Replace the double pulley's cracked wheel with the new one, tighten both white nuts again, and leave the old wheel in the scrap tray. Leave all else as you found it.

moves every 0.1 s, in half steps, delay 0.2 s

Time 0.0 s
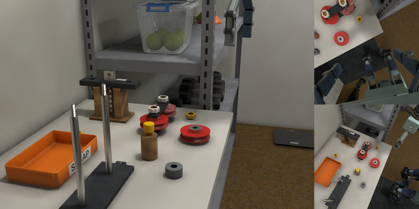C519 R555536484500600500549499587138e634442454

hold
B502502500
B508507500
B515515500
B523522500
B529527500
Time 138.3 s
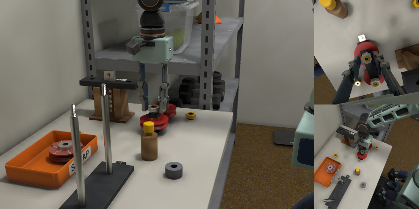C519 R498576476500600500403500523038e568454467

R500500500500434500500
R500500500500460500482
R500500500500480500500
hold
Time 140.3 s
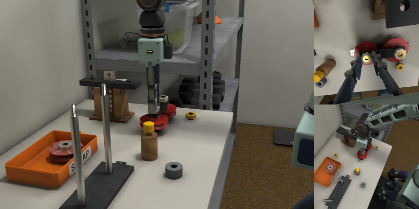C519 R498576476500600500525499597028e564453457

R500502500500610500500
R500502500500610500500
R500502500500612500500
R500502500500610500500
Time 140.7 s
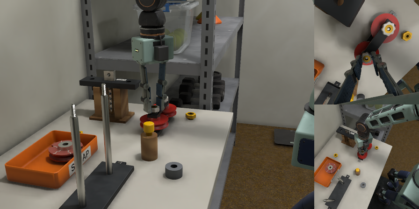C519 R498576476500600500589499546028e563453452

R500500500500610500500
R499500501500610500500
R499500501500608500500
R499500501500598500500
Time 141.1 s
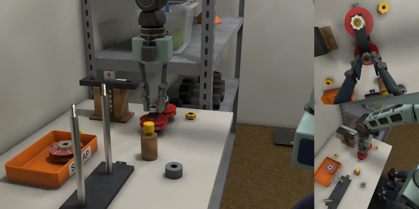C519 R498576476500600500594500465028e561453448

R499500501500562500500
R499500501500522500500
hold
hold
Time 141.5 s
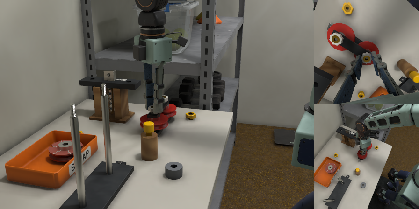C519 R498576476500600500552500415028e560453444

R499500501500490500510
R499500501500476500500
R499500501500444500500
R501500499500414500500
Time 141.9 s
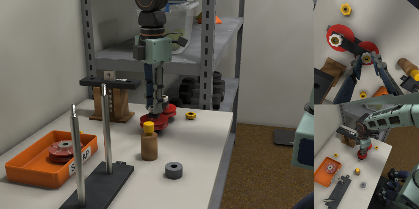C519 R498576476500600500552500415028e560453444

R501500499500400500500
R500500500500398500500
R500500500500398500500
R500500500500398500500
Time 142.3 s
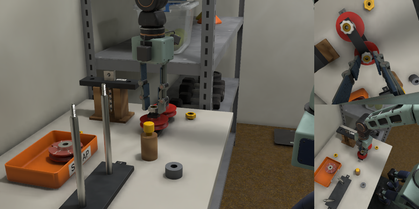C519 R498576477500600500590500456038e561453447

R500500500500396500500
R500500500500398500500
R500500500500398500500
R500500500500398500500
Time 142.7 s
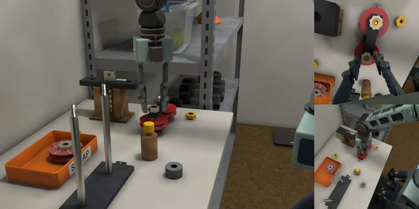C519 R498576477500600501595500530038e562453451

R500500500500398500500
R500500500499398499500
R500500500500396500500
R500500500500396500500
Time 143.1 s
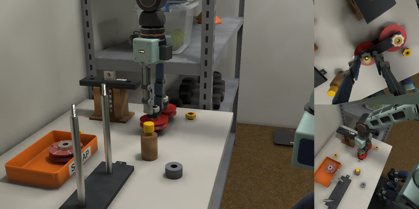C519 R498576477500600501547500588038e564453455

R501500499500398500500
R500502500500398500500
R500502500500398500500
R500500500500398500500
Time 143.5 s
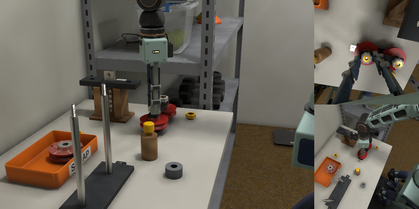C519 R498576476500600500472500596038e565453460

R500500500500398500500
R500500500500398500500
R500500500500400500500e510506532
R500500500500400500500
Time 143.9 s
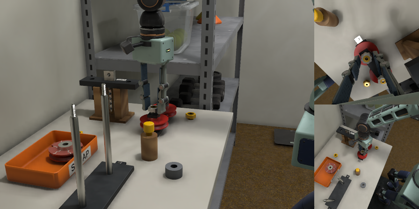C519 R498576477500600500413500549038e567454464

R501500501499404501500
R500500500499412501500
R500500500500438500500
R499500499500464500482
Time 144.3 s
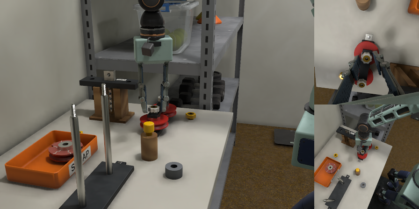C519 R498576477500600500401500486038e569455471

R500500500500482500500
hold
R500500500500512500500
R500500500500534500500
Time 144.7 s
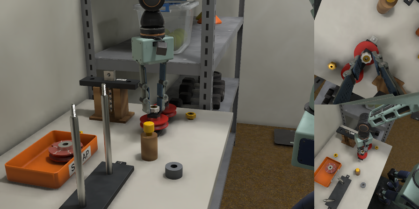C519 R498576477500600500415500447028e569456473

R500500500500566500500
R500500500500590500490
R500500500500602500500
R500500500500606500500
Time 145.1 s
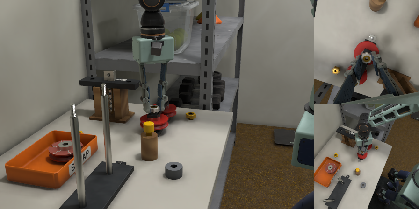C519 R498576477500600500405500470028e569455471

R500500500500606500500
R500500500499606499500
R500500500499606499500
R500500500499604499500
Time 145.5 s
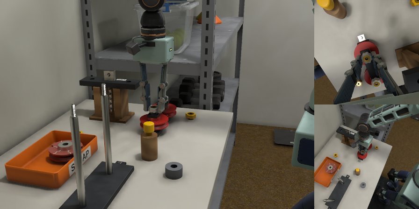C519 R498576477500600500411500545028e567454465

R500500500499606499500
R499500501499606499500
R499500501499604499500
R499500501499606499500
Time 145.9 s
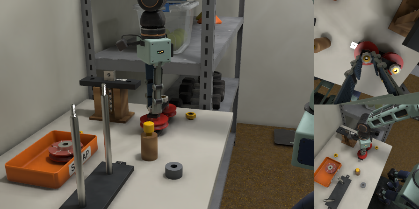C519 R498576477500600501470499595028e566453460

R499500501499606501500
R499500501499606501500
R499500501500606500500
R499500501500606500500
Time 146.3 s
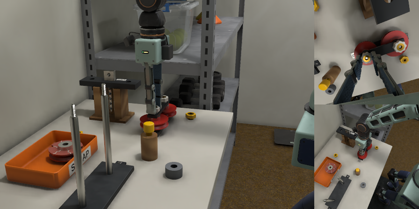C519 R498576476501600500546499589028e564453456

R499500501500606500500
R499500501500604500500
R499500501500606500500
R499500501500606500500
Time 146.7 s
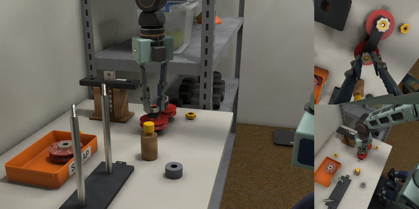C519 R498576476501600500595499530028e562453451

R499500501500606500500
R499500501500604500500
R499500501500592500500
R499500501500578500500
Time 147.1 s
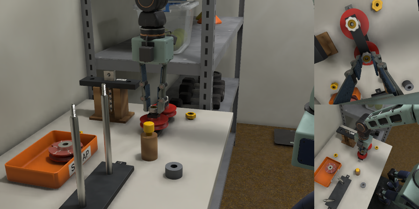C519 R498576476500600500588500453028e561453447

R499500501500558500500
R499500501500540500500
R499500501500522500500
hold
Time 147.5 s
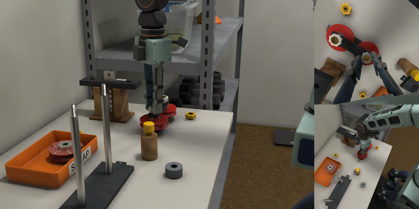C519 R498576476500600500551500414028e559453443

hold
R499500501500502500522
hold
hold
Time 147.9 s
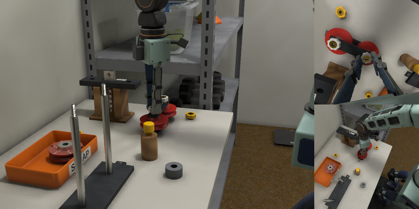C519 R498576476500600500540500408028e559454443

hold
hold
hold
R501498499
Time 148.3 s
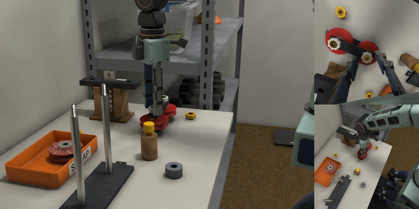C519 R498576477500600500539500408050e559454443

R501486499
R500470500500500500520
R500446500
R500428500500500500529
R501420499
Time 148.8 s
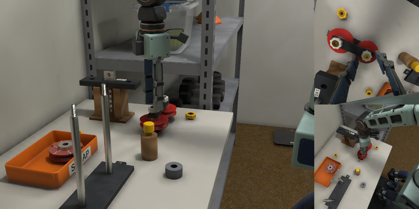C519 R498572477500600500539500408055e561453443

R500422500
R500442500
R499460501
R500480500
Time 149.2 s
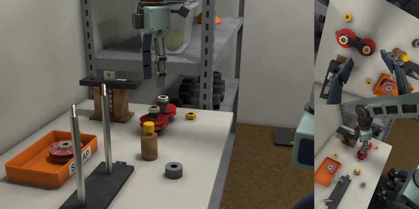C519 R498555477500600500539500408080e569449442

R500494500
hold
hold
hold
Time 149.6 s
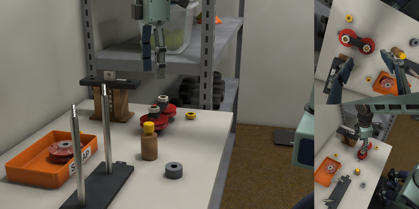C519 R498551477500600500539500408080e571448441

hold
hold
hold
hold
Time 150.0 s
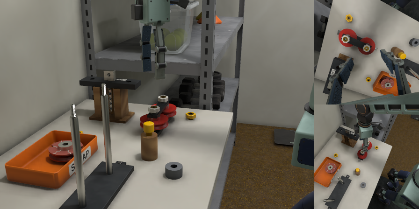C519 R498551477500600500539500408080e571448441

hold
hold
hold
hold
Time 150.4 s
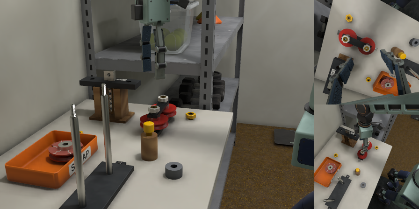C519 R498551477500600500539500408080e571448441

done
